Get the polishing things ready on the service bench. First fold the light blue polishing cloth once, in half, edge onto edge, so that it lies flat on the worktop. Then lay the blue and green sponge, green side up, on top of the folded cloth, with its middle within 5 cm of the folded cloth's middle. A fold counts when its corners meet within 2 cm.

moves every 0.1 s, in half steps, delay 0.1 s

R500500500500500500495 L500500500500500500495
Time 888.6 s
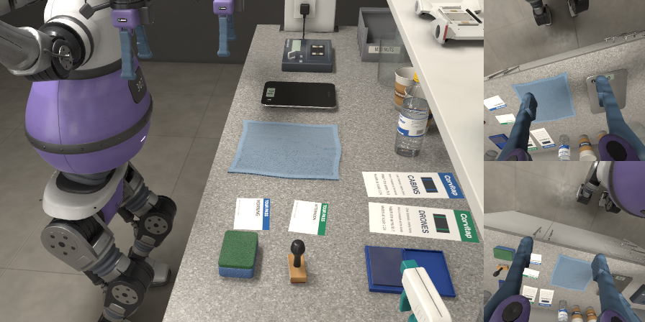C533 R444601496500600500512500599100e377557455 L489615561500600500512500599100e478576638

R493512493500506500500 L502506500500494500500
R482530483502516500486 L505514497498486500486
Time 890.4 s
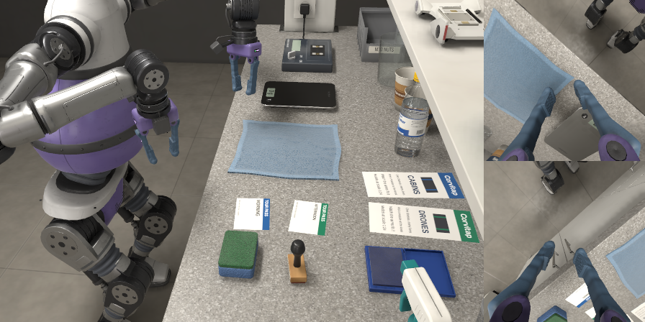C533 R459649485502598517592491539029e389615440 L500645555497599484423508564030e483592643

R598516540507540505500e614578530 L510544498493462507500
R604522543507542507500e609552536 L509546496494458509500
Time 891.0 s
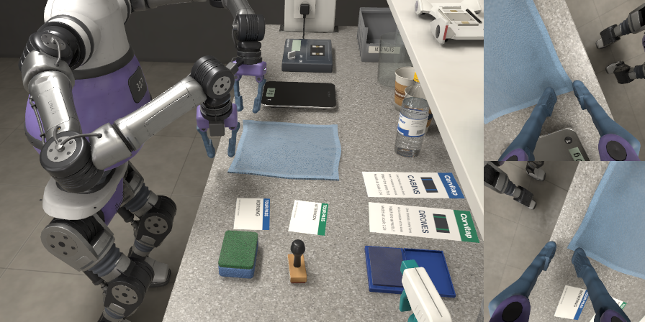C533 R490657498503597524600498495029e421630452 L502659554496597476403502525030e484599645

R533538512505522503500 L500524500497482505500
R515528505504514501500 L500512500498488502500
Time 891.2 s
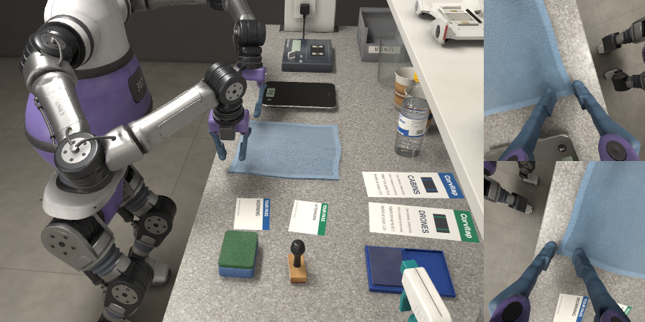C533 R494661500503597525599500487029e423632454 L502662554496597475402500518030e484601645

hold
hold
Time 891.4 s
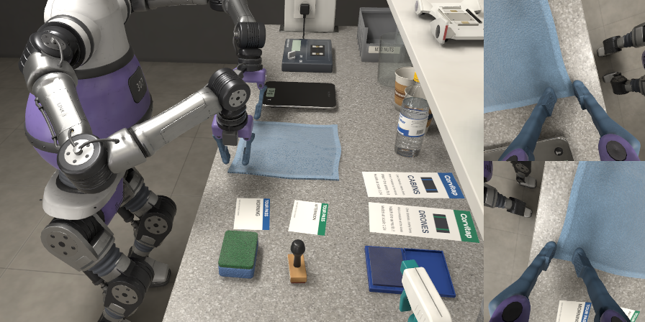C533 R494662500504597526599500484029e423633454 L502662554496597474401500515030e484601646

hold
L500500500
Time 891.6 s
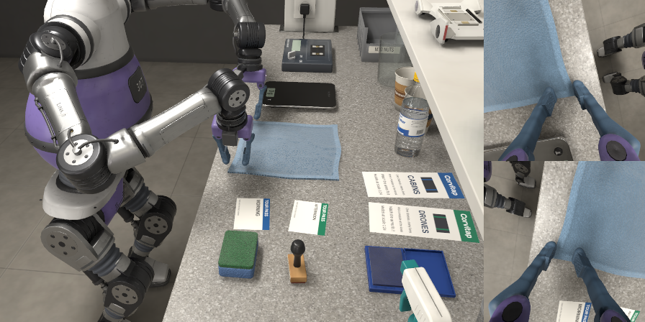C533 R494662500504597526599500484029e423633454 L502662554496597474401500515030e484601646

R500502500 L500502500
R500506500 L500506500
R498510500498500500500 L500510498
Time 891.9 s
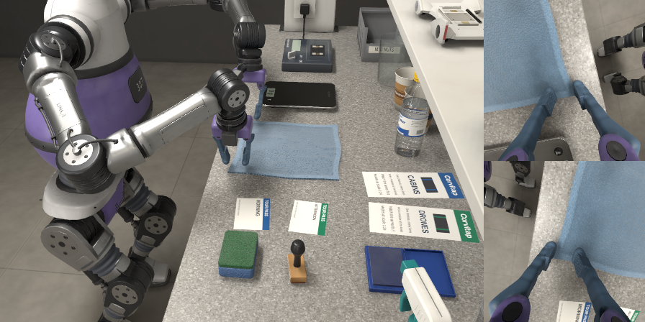C533 R494663500504596526599500484029e422633454 L502663554496597474401500515030e484602646

R498512498 L500512498
R500510498 L498512500
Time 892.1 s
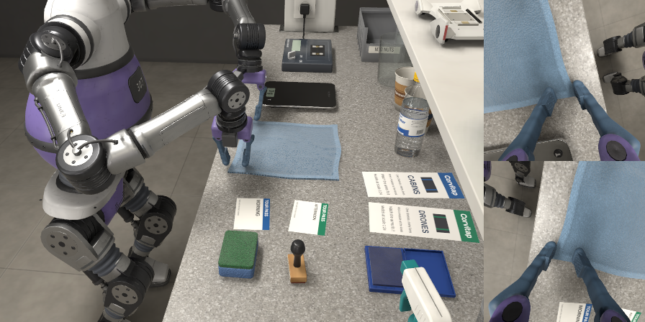C533 R494664500504597525599500484029e422633454 L502664554496597474401500515030e484602645

R500510500 L500510500
R500512500 L500510500
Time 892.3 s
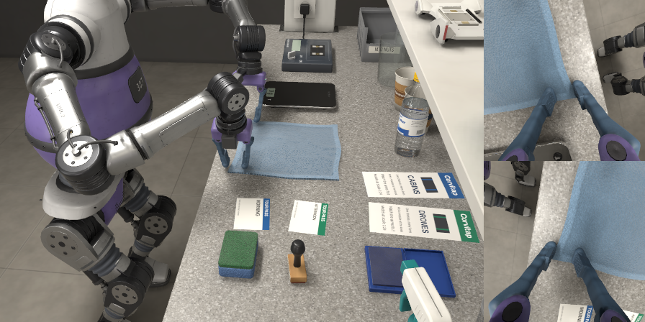C533 R494665500504597525599500484029e422634454 L502665554496597474401500515030e484603645

R500512500 L500512500
R500512500 L500512500
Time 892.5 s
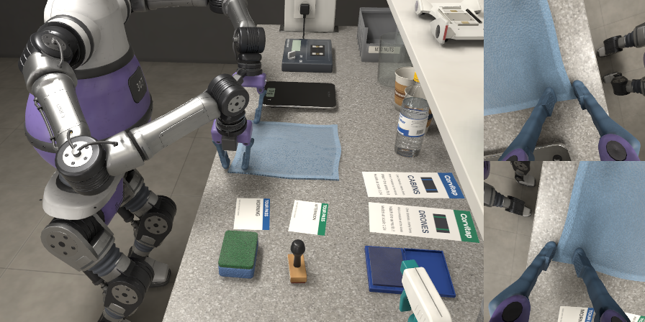C533 R494666500504597525599500484029e421634454 L502666554496597474401500515030e484603645

R500500500 L500500500
hold
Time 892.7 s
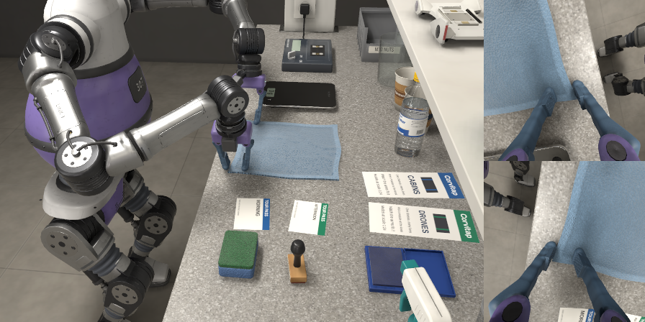C533 R494666500505597525599499484029e421634454 L502666554497597474401501515030e484603645

hold
hold
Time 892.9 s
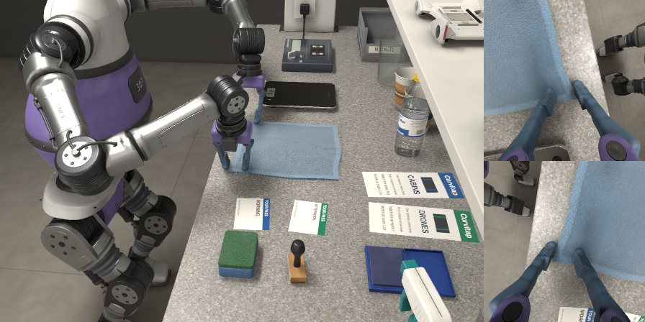C533 R494666500504597525599500484029e422634454 L502666554496597474401500515030e484603645

hold
hold
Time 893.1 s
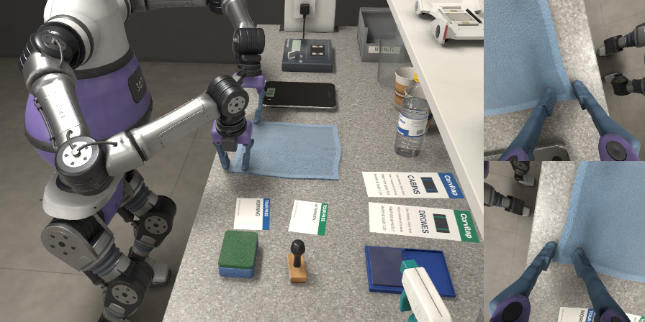C533 R494666500504597525599500484029e422634454 L502666554496597474401500515030e484603645

hold
R500504500 L500504500
R502506500500500500490 L502506500500502500490
R504506499500500500490 L504506501500502500490
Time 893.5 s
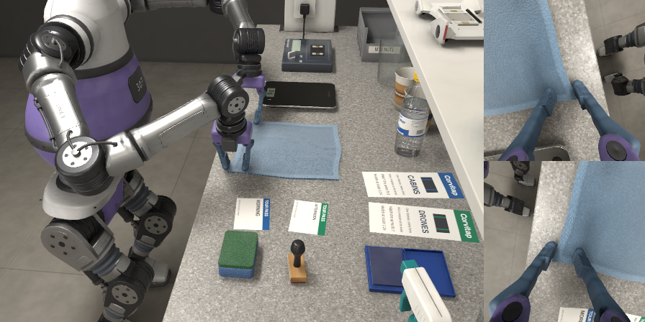C533 R494666500505597525599499484029e422634454 L502666554496597474401500516030e484604645

R506506499500500502490 L506506499500500502490
R508506498500500502490 L508506498500500502490
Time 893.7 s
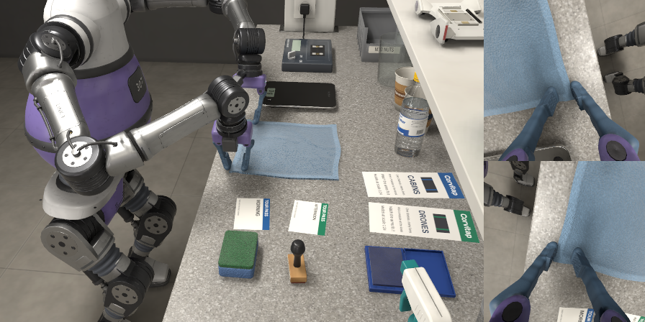C533 R495667500504597525599500484019e422634454 L503666554496597474401500516020e484604645

R508506498500500500490 L508506498502500500490
R506506499 L506506499500500500495
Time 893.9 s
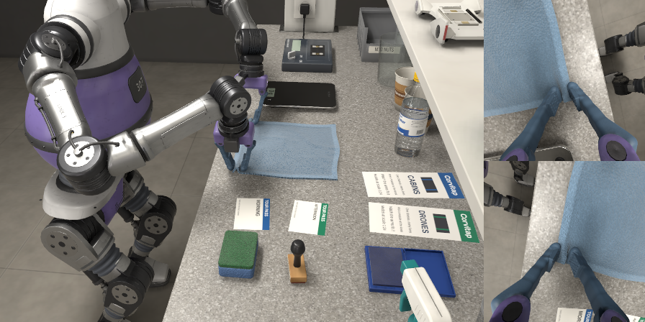C533 R496667500505597525599499484009e422634454 L503667554496597475401500516010e484604644

R506506499500500502495 L508506498500500500495
R508506498 L508506498
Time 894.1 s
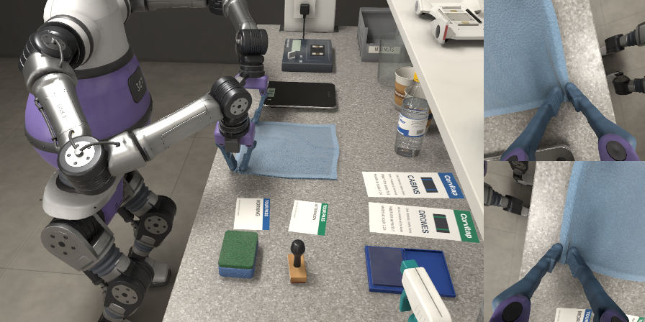C533 R496667500504597525599500484004e423634455 L504667554496597474401500516003e484604644

R508506498 L508506498
hold
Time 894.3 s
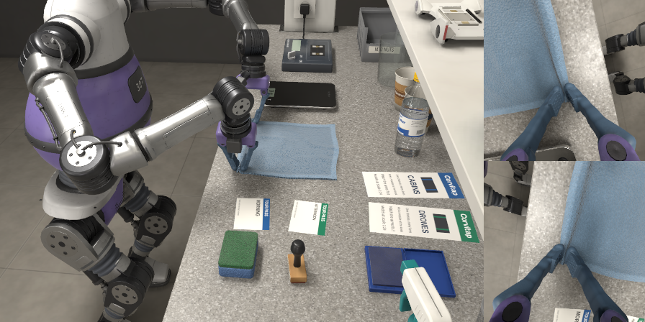C533 R497667500504597525599500485004e424634455 L505667554496597474401500516003e484604644

R504506499
R504506499500500500490
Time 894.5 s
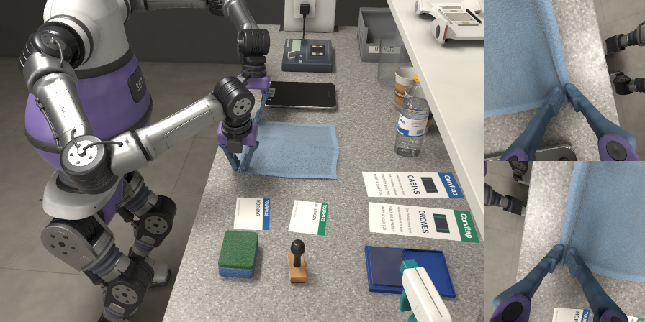C533 R497667500504597525599500484004e424634455 L505667554496597474401500516003e484604644

hold
hold
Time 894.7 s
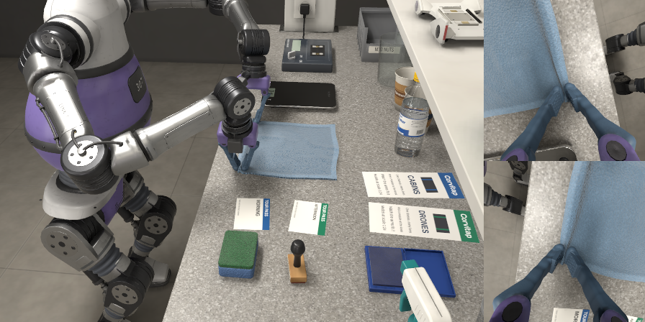C533 R497667500504597525599500485003e424634455 L505667554496597474401500516003e484604644

hold
R504488499 L503490504500498502500
R508470498 L505470505
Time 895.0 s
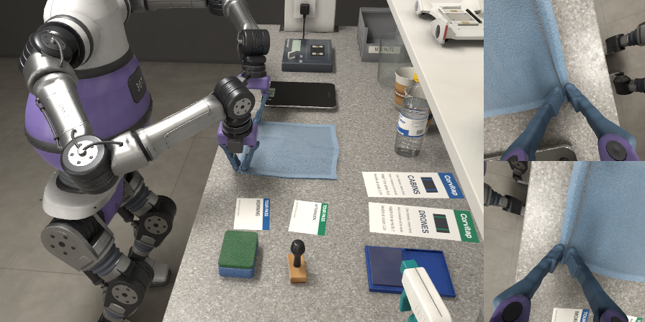C533 R498666500504597525599500485003e424634455 L505666554496597475401500516003e484604644

R520454498 L515454501500498498500
R530444496 L526446495501500494500
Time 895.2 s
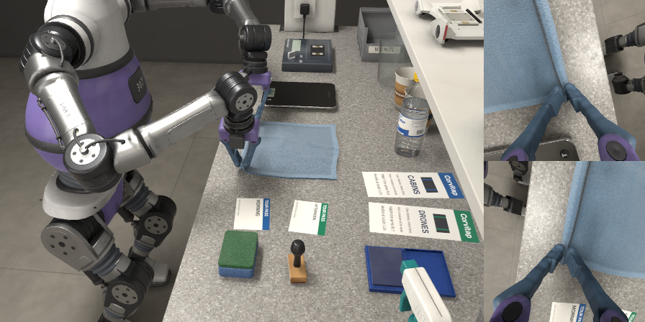C533 R500661499504597525599500485003e427632456 L507661554497597474401500515003e484601644

R542446494500500498500 L539446492500500488500
R553454491e545468520 L551450492499498484500
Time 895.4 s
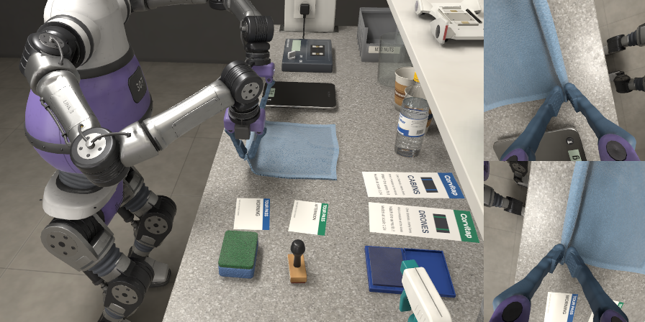C533 R504655499504597525599500485003e431630458 L511655553501597475401505515003e484598643

R563462490499500496500e547460521 L560460492499496484500
R571470490e549464529 L565468489498498482500
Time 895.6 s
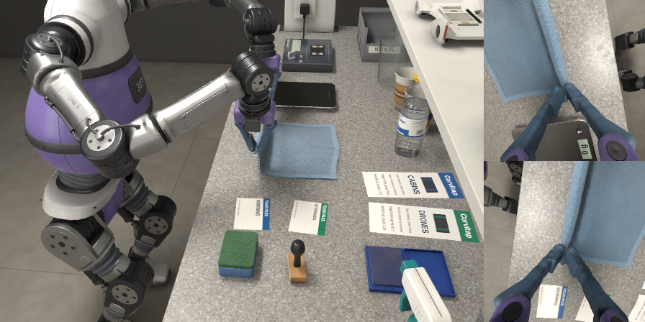C533 R511651498505597525599499485003e437625460 L517651552507596474401511514003e483596641

R573482490499502496500 L569480488500498482500
R575494489497502495500 L573490490500498482500
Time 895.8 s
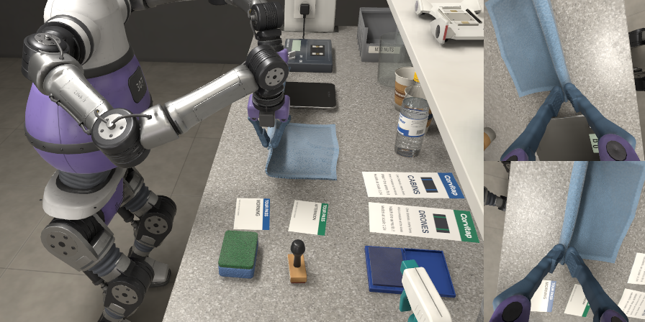C533 R519648496506597525599498484003e442622465 L525648551513596474402517513003e483595638

R575506489 L573504488498498482500
R573518490499500496500 L571516488498498482500
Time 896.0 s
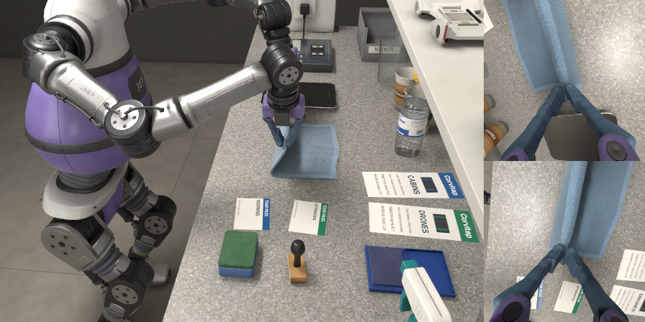C533 R527649495507597525599497484003e448619470 L533648550520595474404523512003e482595634

R569532488499500494500 L567530489498496480500
R561544490 L557542491498496482500
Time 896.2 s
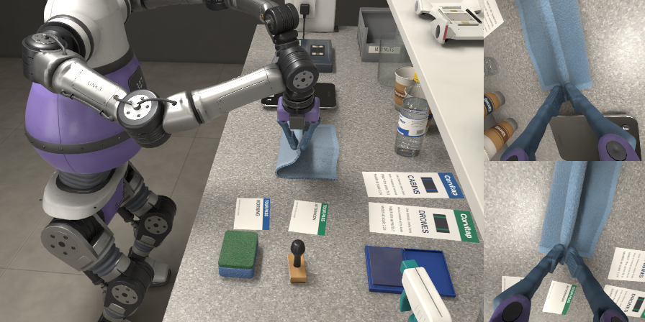C533 R535652494508597525599496484003e452617475 L540651549526593474405530511003e481598630

R546548493497502496500 L542548494499498486500
R530548496 L528548497
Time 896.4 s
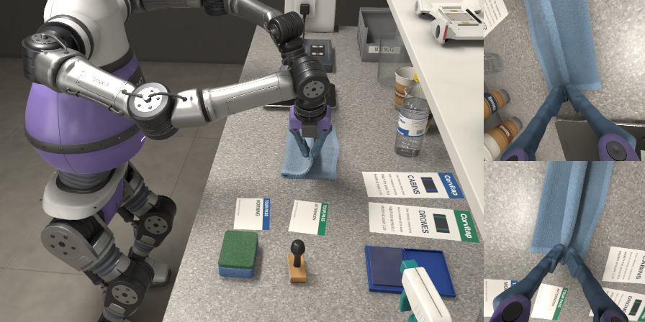C533 R540657493509597524599495484003e456617480 L545656548531591474407535510003e481601627

R516542497 L516540497
R506534499 L505532497500500498500
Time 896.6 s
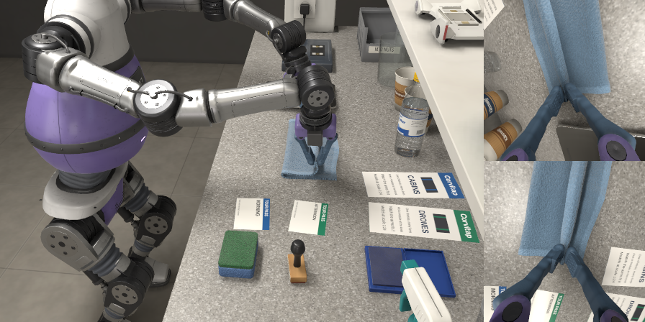C533 R542661493510597524599494484003e457618483 L547661547532591474407535510003e480604625

R502520500 L502518500
hold
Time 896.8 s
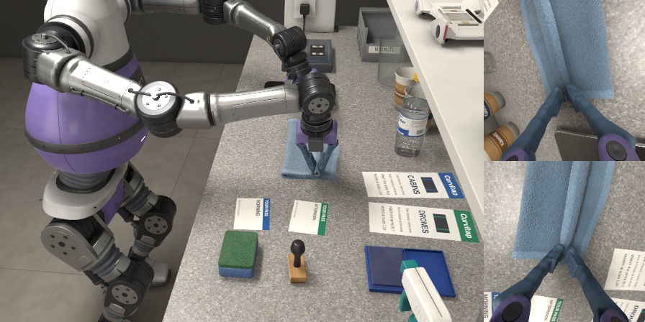C533 R542664493510597524598494484003e457618483 L547663547533591474407536510003e480605625

hold
hold
R500500498500500500515 L500500500500500500515
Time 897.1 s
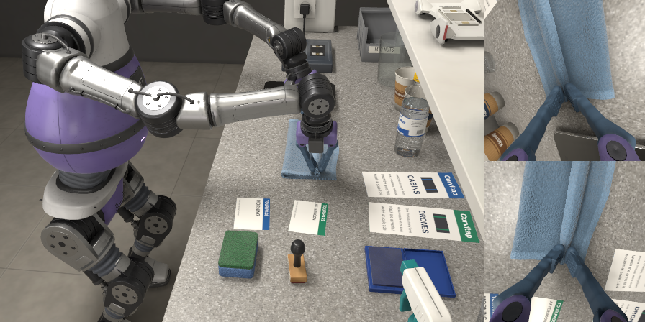C533 R542664493510597524598494484003e457619483 L547663547533591474407536510003e480605625

hold
R500500500
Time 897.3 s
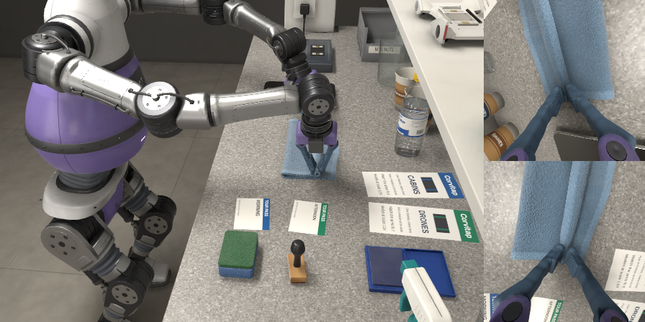C533 R542664493510597524598494484014e457619483 L547663547533591474407536510003e480605625

hold
hold
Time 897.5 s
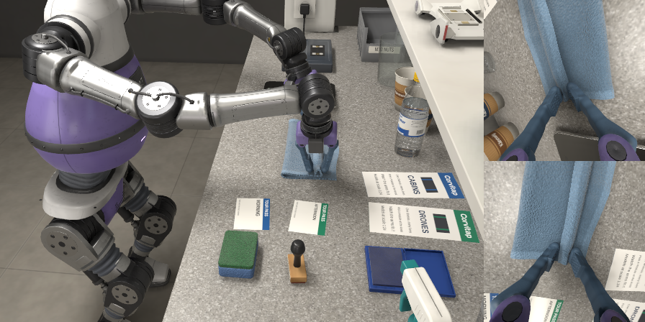C533 R542664493510597524598494484018e457619483 L547663547533591474407536510018e480605625

hold
R508498498499500496500 L508496498499500496500
